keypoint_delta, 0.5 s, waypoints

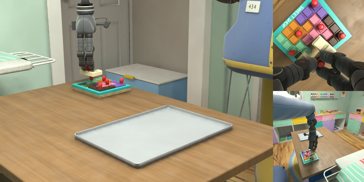R -177 302 1443, 1 100 -1, -5 0 -100, 0, tips 0 -13 176, 15 11 178, -15 7 178. Camera 408, 0 27 96, 100 1 0

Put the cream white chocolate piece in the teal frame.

R484533521499499500495499500t500503499i500497499m500499499
